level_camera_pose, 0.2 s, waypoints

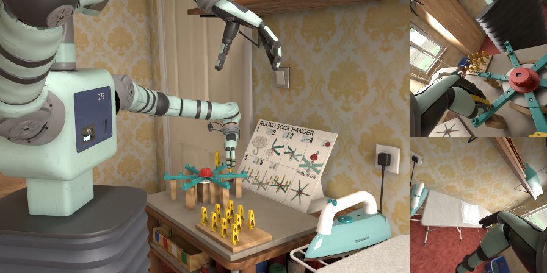R 73 29 759, 0 100 0, 98 0 -20, 81, tips 13 -10 103, 18 89 104, 3 90 105. L 78 418 1500, 0 100 0, -5 0 100, 7, tips 12 -29 104, 18 -48 105, 3 -50 104. Base. Camera 567, -1 20 98, 100 3 0
R518507440500600500598500480081t500500500i500500500m500500500 L520604625500600500495500600007t500500500i500500500m500500500 B500500500

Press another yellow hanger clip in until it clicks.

L519607625500600500495500600000t502482493i499511496m500505498
